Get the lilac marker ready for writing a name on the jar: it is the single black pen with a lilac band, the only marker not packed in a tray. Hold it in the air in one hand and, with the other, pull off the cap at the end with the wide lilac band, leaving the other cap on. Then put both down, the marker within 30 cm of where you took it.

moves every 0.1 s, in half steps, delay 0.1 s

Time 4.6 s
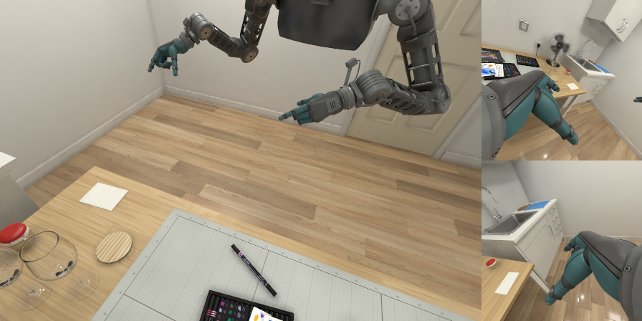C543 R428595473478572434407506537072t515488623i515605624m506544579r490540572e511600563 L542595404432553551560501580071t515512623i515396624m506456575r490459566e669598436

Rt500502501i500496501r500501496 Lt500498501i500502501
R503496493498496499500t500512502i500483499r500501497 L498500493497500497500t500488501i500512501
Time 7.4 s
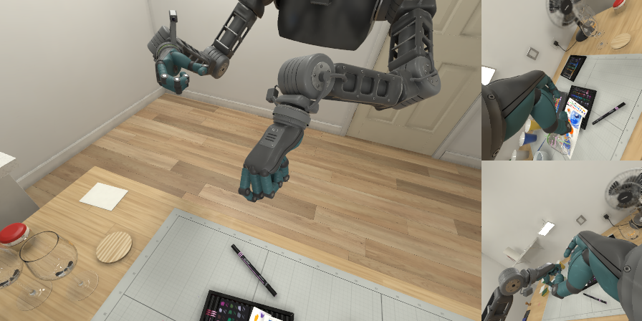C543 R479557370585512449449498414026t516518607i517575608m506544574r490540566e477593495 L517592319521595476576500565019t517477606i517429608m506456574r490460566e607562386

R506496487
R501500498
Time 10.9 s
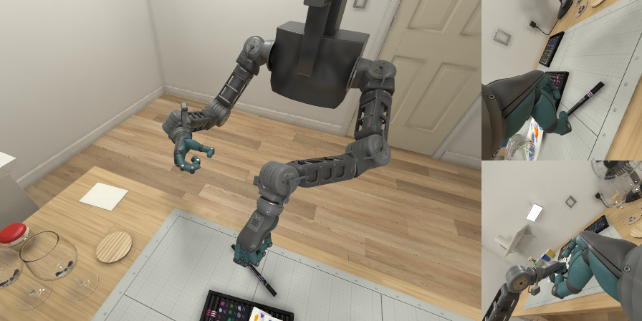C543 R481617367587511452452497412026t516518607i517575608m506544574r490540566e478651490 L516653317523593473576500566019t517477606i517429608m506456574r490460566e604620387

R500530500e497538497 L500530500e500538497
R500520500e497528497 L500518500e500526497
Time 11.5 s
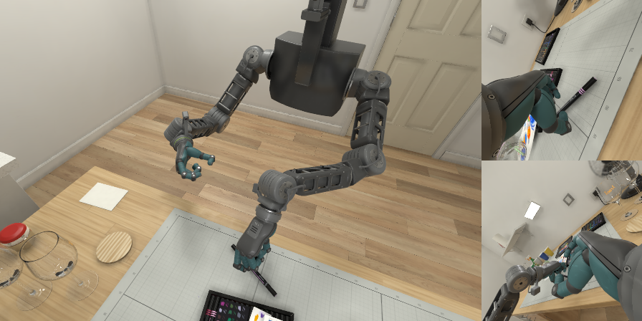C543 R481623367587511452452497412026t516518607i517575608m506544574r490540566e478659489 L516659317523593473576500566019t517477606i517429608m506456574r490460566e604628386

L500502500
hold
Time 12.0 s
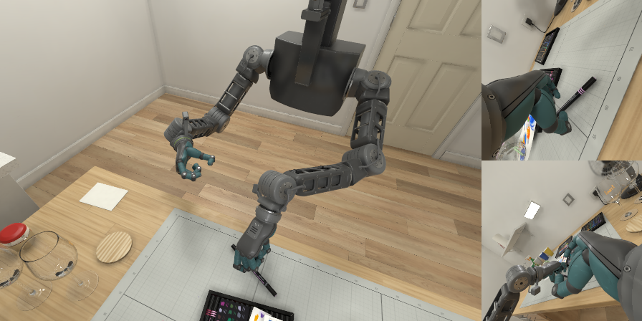C543 R481623367587511452452497412026t516518607i517575608m506544574r490540566e478659490 L516660316523593473576500565019t517477606i517429608m506456574r490460566e603628387

L490530490500502500500
L496528492
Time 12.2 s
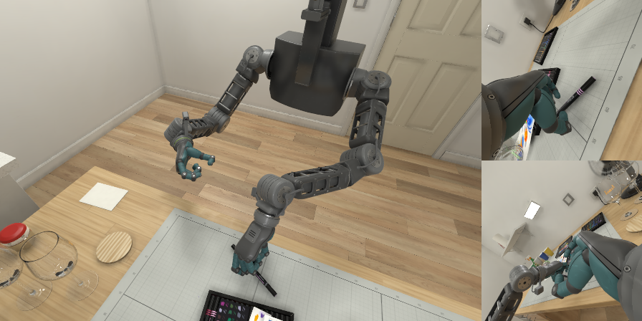C543 R481623367587511452452497412026t516518607i517575608m506544574r490540566e478659489 L515663315523593473576500565019t517477606i517429608m506456574r490460566e602628387

L498524496
L498518499
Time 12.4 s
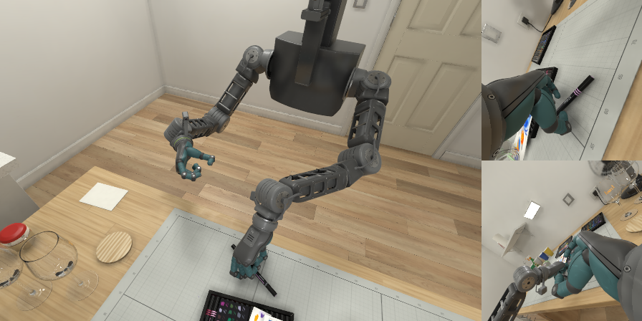C543 R481623367587511452452497412026t516518607i517575608m506544574r490540566e478659489 L514666314523593473577500564019t517477606i517429608m506456574r490460566e601628388

L499518502
L500518503
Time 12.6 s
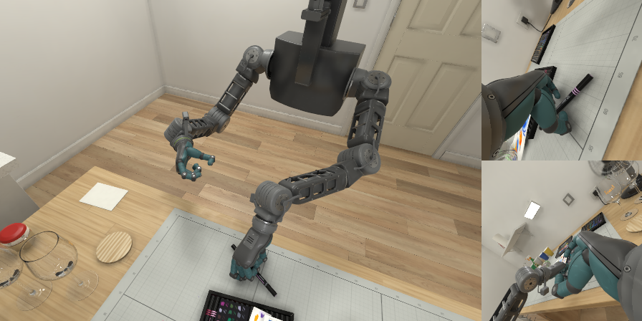C543 R481623367587511452452497412026t516518607i517575608m506544574r490540566e478659489 L514667314523593472577500564019t516477606i517430607m506456574r490460566e600629388

Lt501500501i500498502
L502518504i499497502
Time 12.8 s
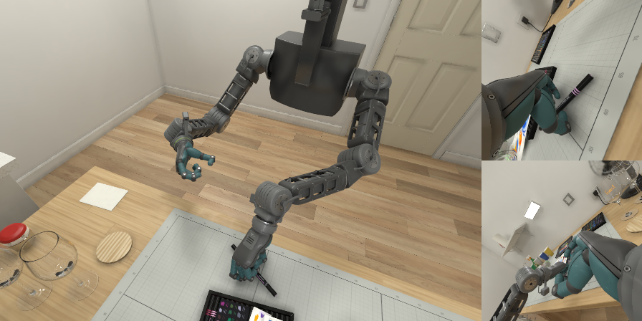C543 R481623367587511452452497412026t516518607i517575608m506544574r490540566e478659489 L514667314523593472577501564018t516477606i517431606m506456574r490460566e600629388

Li499497503
Li499498503
L502516504t501496501i500503502
L501512506
L499510507i500504501
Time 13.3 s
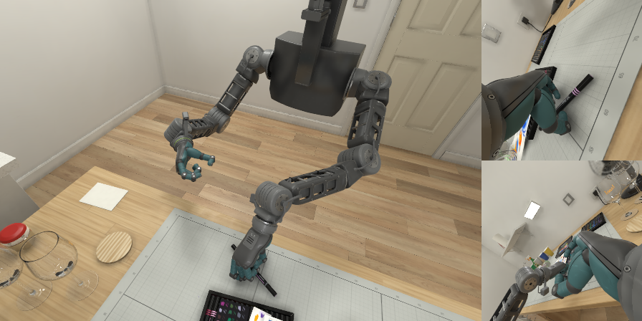C543 R481623367587511452452497412026t516518607i517575608m506544574r490540566e478659490 L514667314522593472577501564018t516477606i517431607m506456574r490460566e600629388

L501510508t501496500i500504501
L502508507i500504501
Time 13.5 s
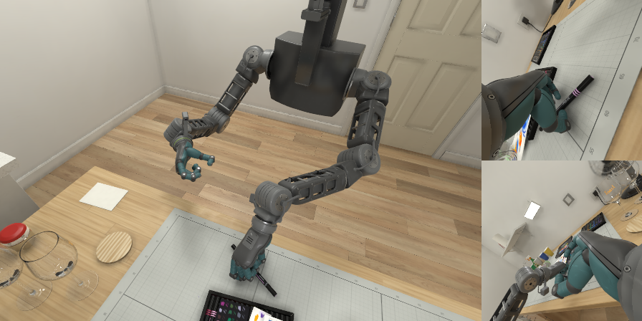C543 R481623366587511452452497412026t516518607i517575608m506544574r490540566e478659490 L514667314522593472577501564014t516474606i517433607m506456574r490460566e600629388

Lt501502500i501504501
Li500505500
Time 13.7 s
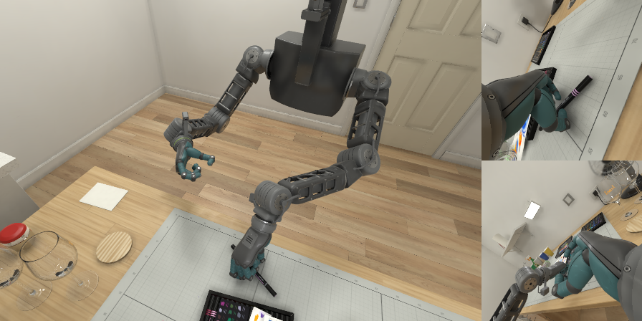C543 R481623367587511452452497412026t516518607i517575608m506544574r490540566e478659490 L513666314522593472577501564011t517472606i517435607m506457574r490460566e600629388

L503508505i501505500
Li501505500
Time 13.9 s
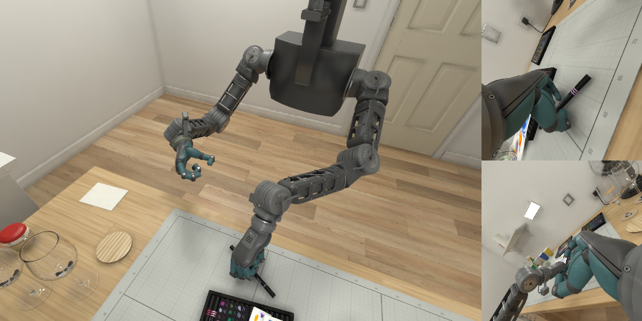C543 R480623367587511452452497412026t516518607i517575608m506544574r490540566e478659490 L513666314522593472577501564012t517474606i518437607m506457574r490460566e600629388

hold
L503506503i500504501
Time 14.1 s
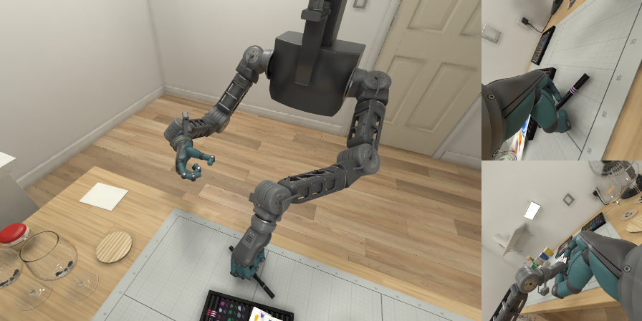C543 R481623367587511452452497412026t516518607i517575608m506544574r490540566e478659490 L513667315522593472577501564011t517475606i518440607m506457574r490460566e600629388

Li500504501
Li500504501
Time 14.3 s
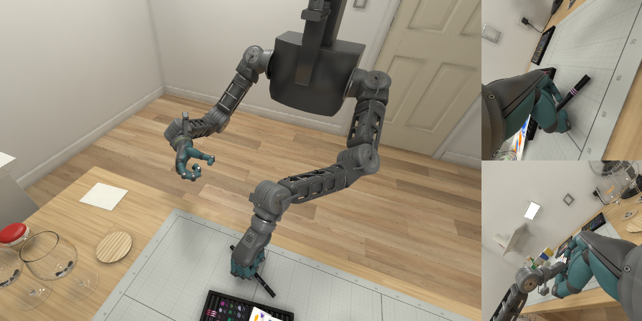C543 R481623367587511452452497412026t516518607i517575608m506544574r490540566e478659489 L513667315522593472577501564011t517475606i519441607m506457574r490460566e600629388

Li501504501
Li501504501
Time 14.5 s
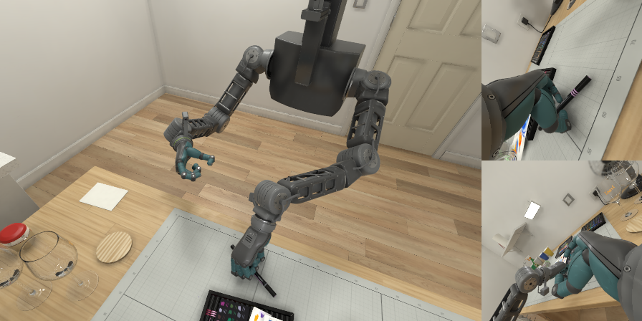C543 R481623367587511452452497412026t516518607i517575608m506544574r490540566e478659490 L513666315522593472577501564010t517475606i519443607m506457574r490460566e600629388

Li500504500
L505506504t500498499i500501499
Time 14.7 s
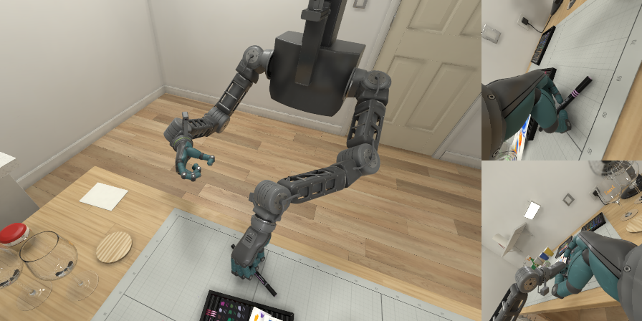C543 R481623367587511452452497412026t516518607i517575608m506544574r490540566e478659490 L513666314522593472577501564009t517475606i519445608m506457574r490460566e600629388

Lt500493498i500504497m500500498r500500498
Lt501489497i502507496m500500497r500500497
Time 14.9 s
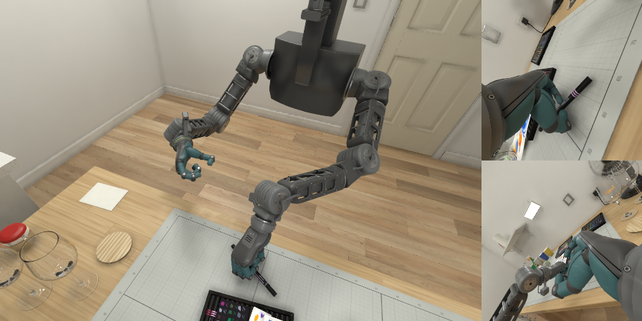C543 R481623367587511452452497412026t516518607i517575608m506544574r490540566e478659490 L513666315523593472577500564008t517475606i519447607m506457574r490460566e600629388

Lt501490497i502508496m500500497
Lt500492497i501509496m500500497r500500497
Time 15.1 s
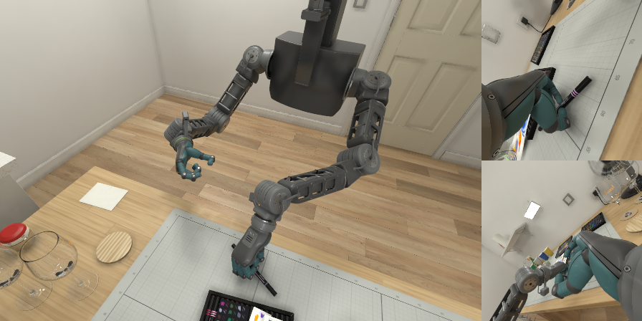C543 R481623367587511452452497412026t516518607i517575608m506544574r490540566e478659490 L514667315523593472577500564003t518470606i520447606m506456573r490459564e600629388

Lm500500497r500500497
L501508506t501494496m500500497
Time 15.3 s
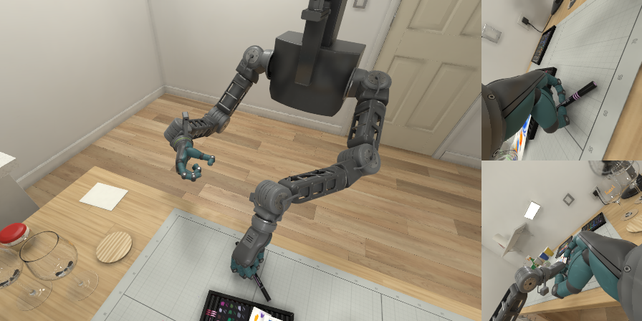C543 R481623366587511452452497412026t516518607i517575608m506544574r490540566e478659489 L514666314523593472577501564000t517467606i524448607m506456571r490459563e600629388

Lt502495496m500500497r500500497
hold
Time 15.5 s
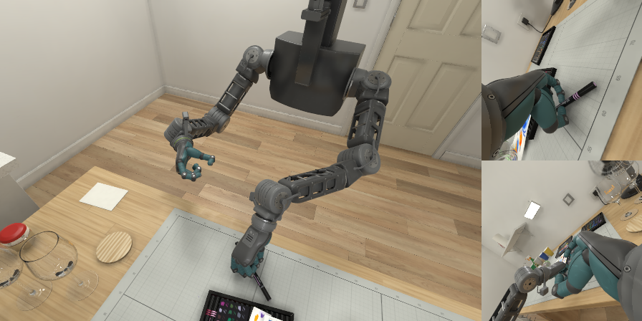C543 R481623367587511452452497412026t516518607i517575608m506544574r490540566e478659490 L514666315522593472577501564000t517467606i523447607m506456569r490459561e600629388

Li498511494m500500497r500499497
hold
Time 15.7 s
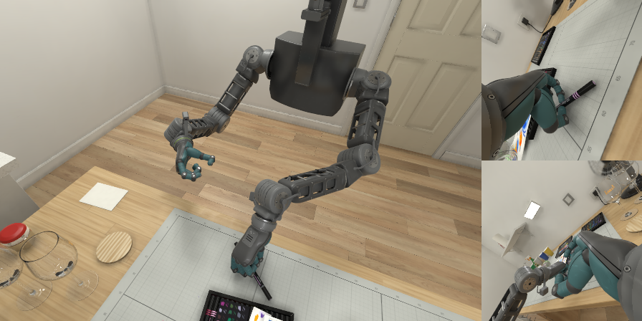C543 R481623367587511452452497412026t516518607i517575608m506544574r490540566e478659490 L514666315522593472577501564000t517467607i523447608m506456567r490459559e600629388

R500500500 L504506498m500500497r500499498
R500500497 L508502493
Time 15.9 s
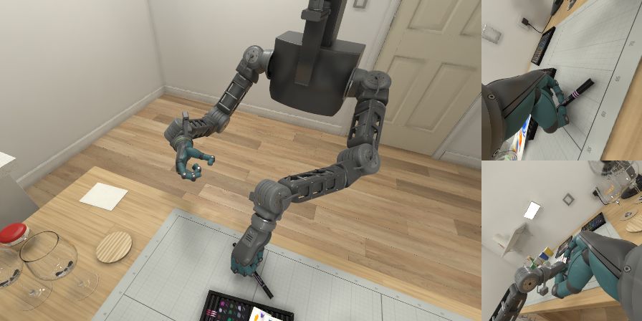C543 R481623367587511452452497412026t516518607i517575608m506544574r490540566e478659490 L513666315522594472577501564000t518467607i521446608m506456566r490459558e600629388

R501498496 L509490495
R501498493 L508478496m500499499r500499499
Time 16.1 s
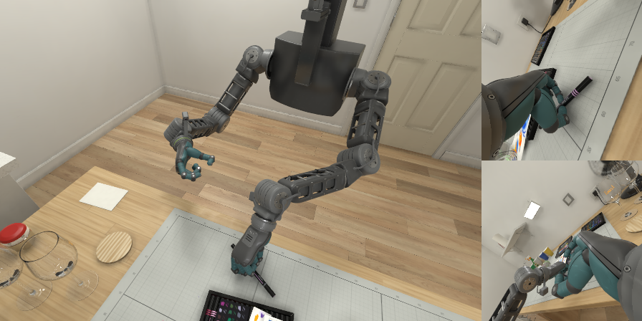C543 R480623367587511452452497412026t516518607i517575608m506544574r490540566e478659489 L514666315522594473577500564001t518467607i521446608m506456564r490458557e600629388

R501498493 L501468498503498503500t500496496i500510494
R499496492 L500470497510496510500t500500498i499507496m500499499
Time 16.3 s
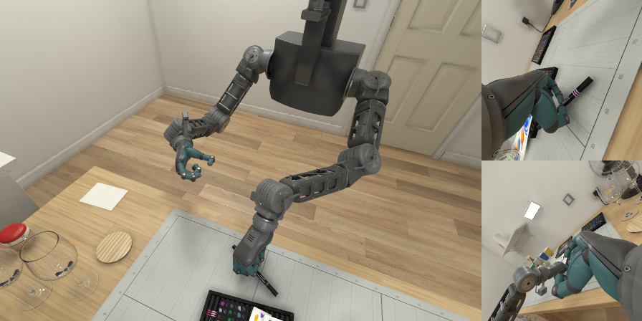C543 R481623366587511452452497412026t516518607i517575608m506544574r490540566e478659489 L515664314523593473577500564001t519467607i521446609m506456564r490458556e601628388

R499494489 L503472497515494520500t500501498
R501494486 L505470497517494527500
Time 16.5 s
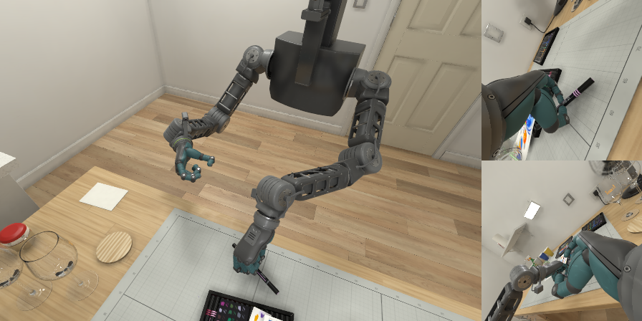C543 R481623365587511452452497412026t516518607i517575608m506544574r490540566e478658488 L514661314520595476576500565001t519467607i520446609m506455563r490457556e601627387

R503496484 L505468497520492529500i501506496
R501494483 L504468498522492530500i501505497
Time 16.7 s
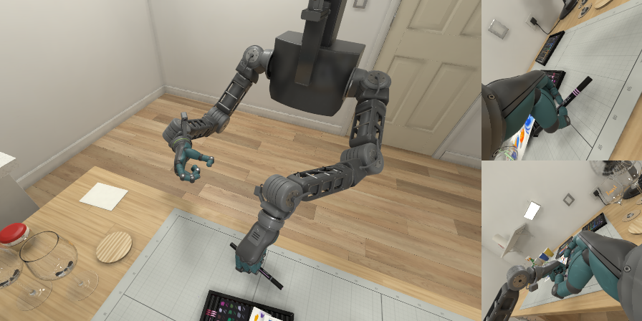C543 R480622364587511452452497412026t516518607i517575608m506544574r490540566e478658487 L514658314512598482574503567003t519469607i519448608m506455563r490457556e603627386

R499494482 L502470501522492530500
R498492480 L500470503522492530500
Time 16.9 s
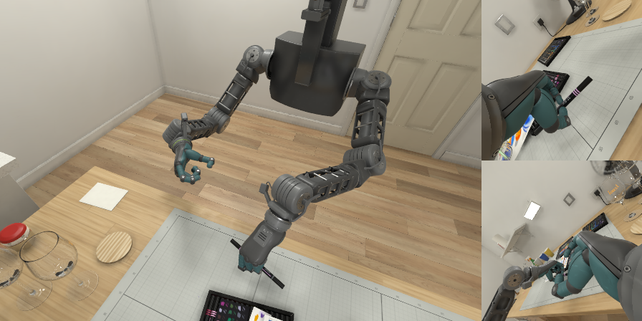C543 R481622362587511452452497412026t516518607i517575608m506544574r490540566e478657485 L514655314502599490572506570003t519470606i519448608m506455563r490457556e604627386

R502492478 L499470504520492529500
R503492477501500498500 L499472507519492531500
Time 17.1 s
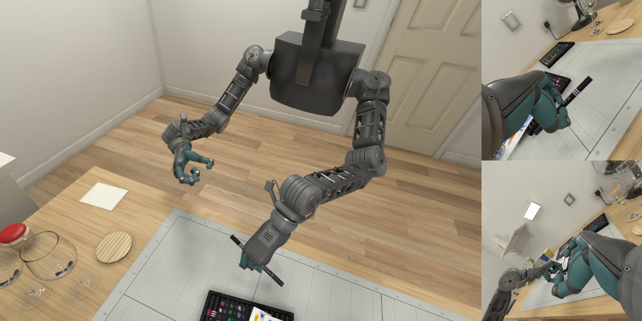C543 R481621360587511452452497412026t516518607i517575608m506544574r490540566e478656483 L514652315491600498569508572003t519470606i519448608m506455563r490457556e606628386

R505492475 L497476510520492532500
R505494475 L494478513522492530500
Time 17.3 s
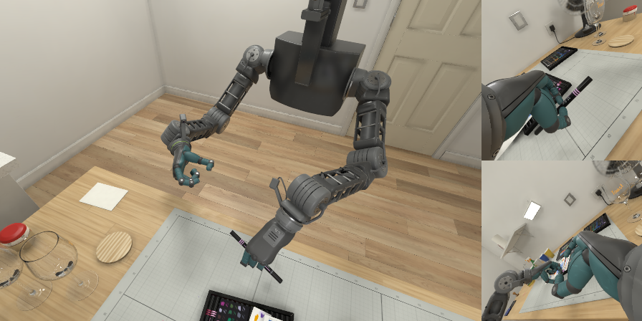C543 R481620358587511452452497412026t516518607i517575608m506544574r490540566e478654481 L513649316481598504566510575003t519470606i519448608m506455563r490457556e607630386

R507494475 L491480514522492530500
R510494475e497486485 L490480515520492529500
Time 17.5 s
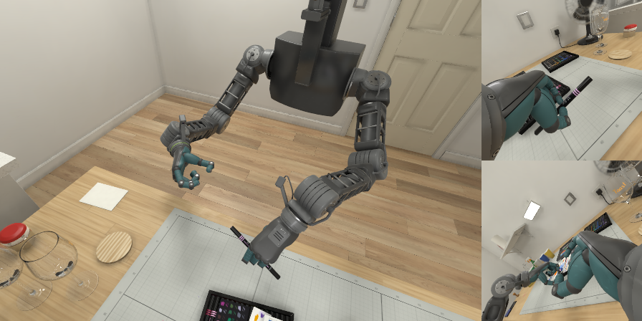C543 R481619355587511452452498412026t516518607i517575608m506544574r490540566e479653479 L512646318470595511562511577003t519470606i519448608m506455563r490457556e609632387

R513496477e492484488 L489484517520494529500
R514496480e492486491 L486486520522494530500
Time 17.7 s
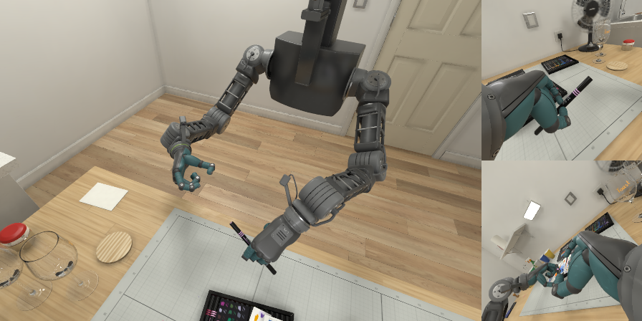C543 R482619353587511452452497412026t516518607i517575608m506544574r490540566e479651477 L511644319459590517559512580003t519470606i519448608m506455563r490457556e610634387

R515498479e496486489 L488490521522492530500
R516498480e496486489 L488492521520492532500
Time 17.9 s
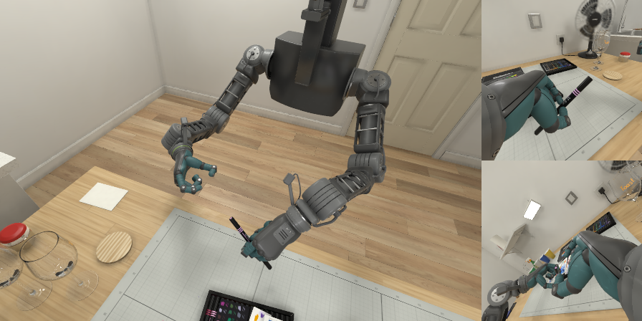C543 R484618350587511452452497412026t516518607i517575608m506544574r490540566e478650476 L509642322450583522556512582003t519470606i519448608m506455563r490457556e610637389

R519498482e495488491 L488492521519492531500
R521500484e496490492 L488494521520492529500e508534519
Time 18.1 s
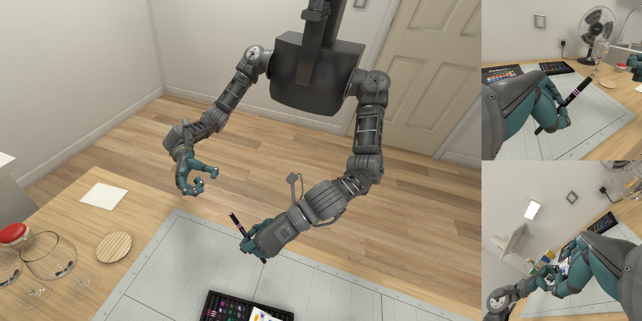C543 R485618348587511452452497412026t516518607i517575608m506544574r490540566e477648475 L507641324440576527552511585003t519470606i519448608m506455563r490457556e611640391

R521500484e496490492 L487496523522492530500t498498499i501505497
R523502485e498490493 L485496521522492530500
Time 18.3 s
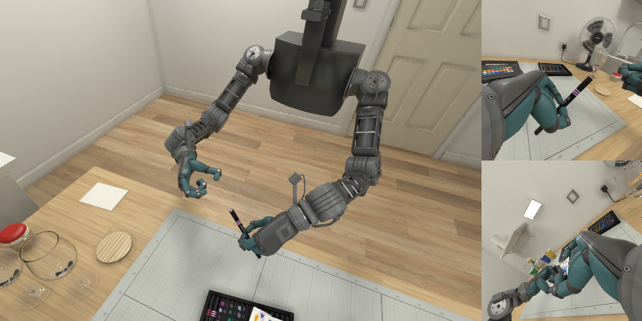C543 R488618346587511452452497412026t516518607i517575608m506544574r490540566e477647474 L506640326432567530548511587003t519470606i519448608m506455563r490457556e611644393

R523502485e498492493 L484498523522492530500
R523504488e498492493 L485498524519492531500e501534527
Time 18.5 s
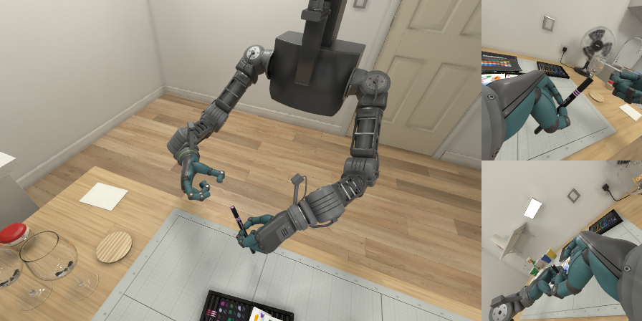C543 R490618345587511452452497412026t516518607i517575608m506544574r490540566e477646473 L504639329424556532544509589003t518470607i519448608m506455563r490457556e612647395

R522502489e499494494 L485500524519492531500e512532523
R518504491 L485498524522494530500e508528525
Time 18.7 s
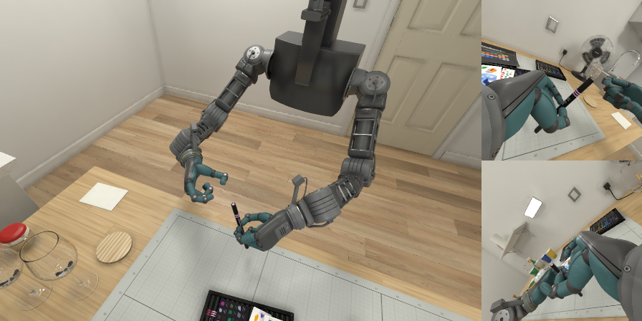C543 R492618343587511452452497412026t516518607i517575608m506544574r490540566e476646473 L502639331418545534541507591003t518469607i519448608m506455563r490457556e612651399

R515502491 L485500521520494526500e501526524
R511500493 L488500518514496521500e502520520
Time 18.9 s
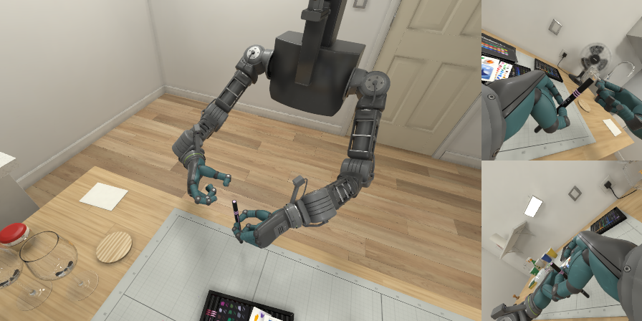C543 R494619342587511452452497412026t516518607i517575608m506544574r490540566e477645472 L500638334412534535538504592003t518469607i519448608m506455563r490457556e613654401

R505500497 L493500512507496513500e504512511
L497500503503498505500
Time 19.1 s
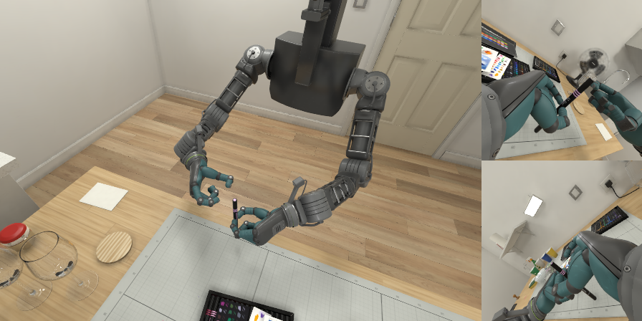C543 R495619342587511452452497412026t516518607i517575608m506544574r490540566e477645471 L499638336409525535536502593003t518469607i519448608m506455563r490457556e613656403

hold
hold
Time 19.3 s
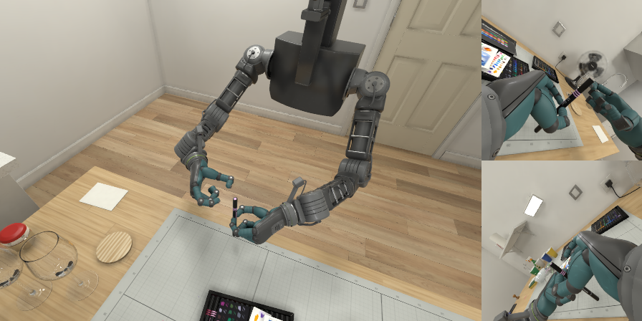C543 R495619341587511452452497412026t516518607i517575608m506544574r490540566e477645471 L499637336408522534535502594003t518469607i519448608m506455563r490457556e613657404

R501500498i500499500
R505502494501500496500t500501500
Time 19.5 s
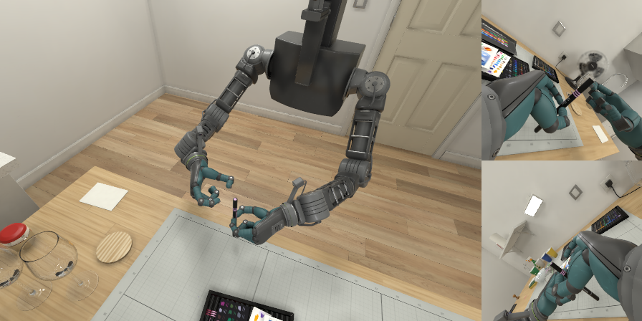C543 R495619341587511452452497412026t516518607i517575608m506544574r490540566e477645471 L498637336409522534535501594003t518469607i519448608m506455563r490457556e613657404

R513504484502500494500t500505499i500495499m500500498r500500498
R520504475503500490500t500502500i500499500m501500500r500500499
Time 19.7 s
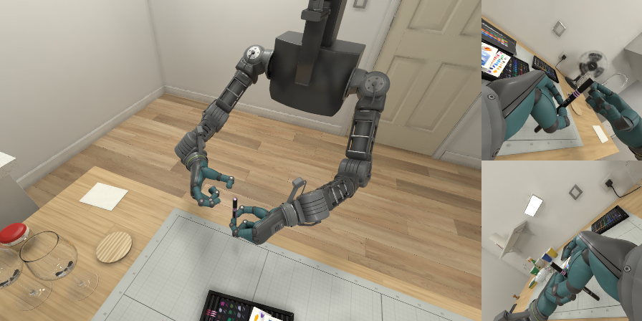C543 R496619341587510452452498412026t516518607i517575608m506544574r490540566e478645471 L498637336409522534535501594003t518469607i519448608m506455563r490457556e613657403

R528504471503500487500t501504499i501496499m500500499r500500499
R529504477t501502500i500498500m500500501r500500501
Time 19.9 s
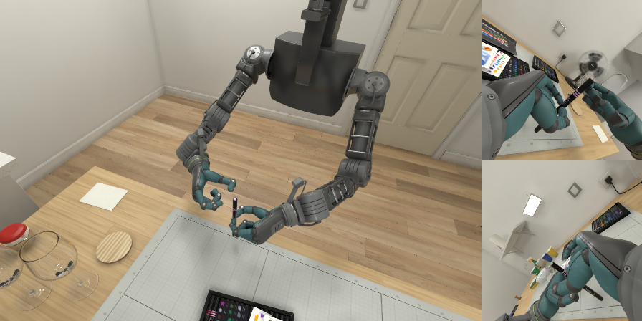C543 R498619339587508452452500412022t516521606i517572607m506544573r490540565e480645469 L498637336409522534535501594003t518469607i519448608m506455563r490457556e613657403

R524504486t500501499i500497499m499500500
R512502494t500501501i500500501m500500501
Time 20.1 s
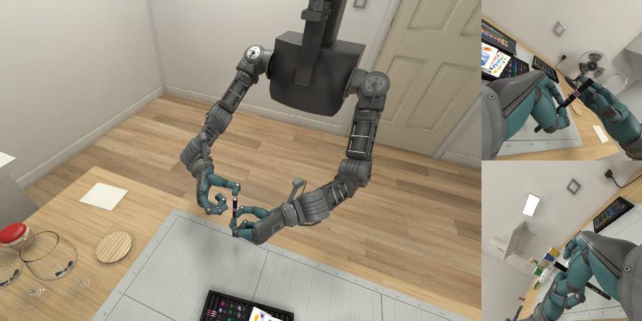C543 R501620336588505452452503412020t517523606i517571607m506544574r490540565e482644467 L498637336409522534535501594003t518469607i519448608m506455563r490457556e613657403

Rt500502500i500497500m500500499
Rt500499501i500501501m500500501
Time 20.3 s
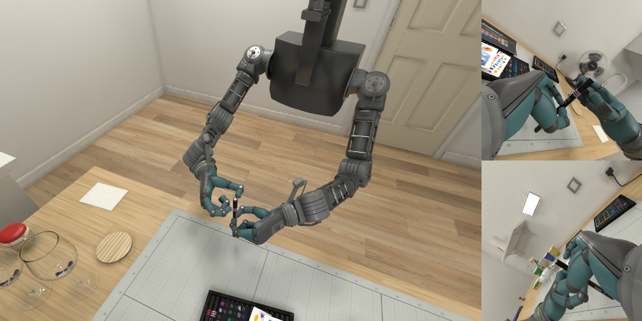C543 R503620335588505452452503412019t517523606i517570607m506544574r490540566e483644466 L499637336409522534535501594003t518469607i519448608m506455563r490457556e613657403

Rt500499500
Rt501504500i501496500m500500501
R501502498
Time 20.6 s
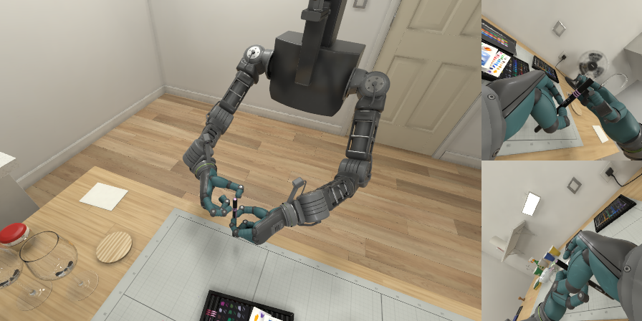C543 R503620335588505452452503412019t517523607i517570608m506544574r490540566e483644466 L498637336409522534535501594003t518469607i519448608m506455563r490457556e613657403

R503502497i500495500
Rt500503500i500495500
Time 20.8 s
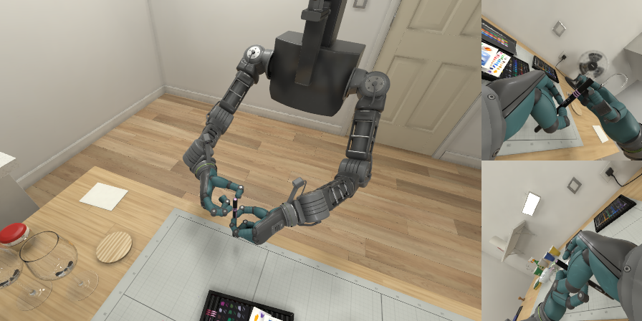C543 R503620335588505452452503412014t517526607i518567607m506544575r490540566e483644466 L498637336409522534535501594003t518469607i519448608m506455563r490457556e613657403

Rt500502500i500495500
Rt500502500
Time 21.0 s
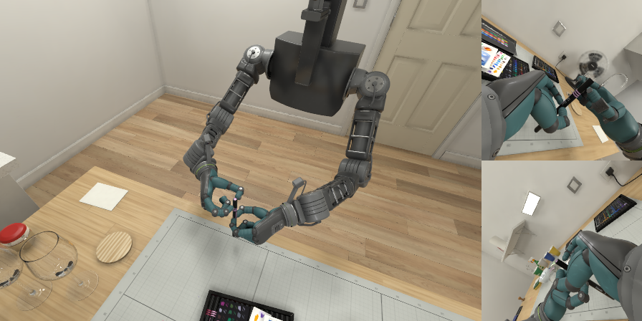C543 R503620335588505452452503412011t518528606i518565608m506544575r490540566e483644466 L498637336409522534535501594003t518469607i519448608m506455563r490457556e613657403

Rt500502500i500495500
Rt500503500i500495500
